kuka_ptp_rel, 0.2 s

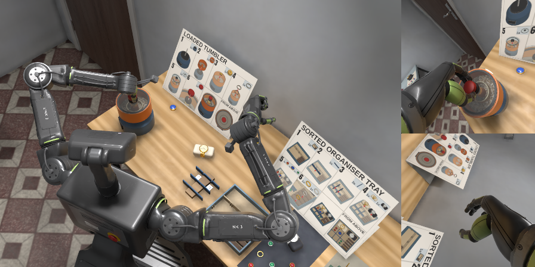R joints 128 70 -92 118 70 -70 -19, 499 -329 358, 64 -54 -54, 64 77 0, 46, tips 15 16 124, 24 77 125, 6 77 126, -10 40 66, -21 39 60. L joints 132 39 -121 114 81 -88 111, 479 222 186, 3 2 -100, -73 -68 -3, 30, tips 16 -25 124, 23 -69 125, 6 -71 125, -10 -41 63, -21 -39 57. Torso joints 318. Base. Camera -410 -533 1522, 51 26 -82, 44 -90 -1

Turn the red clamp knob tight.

R: GRIP(45.4)
L: PTP_REL {A1 -0.33, A2 10.44, A3 1.90, A4 4.43, A5 -4.63, A6 12.38, A7 -24.58}
L: GRIP(14.0)
L: SET_thumb({thumb_x 0.1, thumb_y -1.8, thumb_z 0.3})
L: SET_ring({ring_x 0.0, ring_y 0.0, ring_z -2.4})
L: SET_little({little_x -0.2, little_y -0.1, little_z -1.3})
